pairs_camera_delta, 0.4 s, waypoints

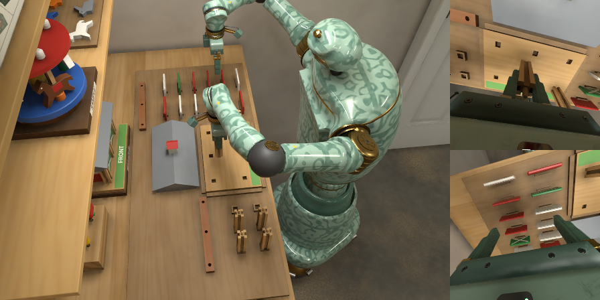R -35 -344 1507, 0 60 80, 11 79 -60, 110. L -22 -29 1340, 1 61 79, -11 -79 61, 25. Base. Camera 1193, 0 -60 -80

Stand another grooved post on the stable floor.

R: position x=+0 y=+0 z=+0 rotation rx=-0.1 ry=+0.0 rz=+0.0 | L: position x=-29 y=-76 z=+58 rotation rx=+0.3 ry=-0.3 rz=+0.2 grip=-10
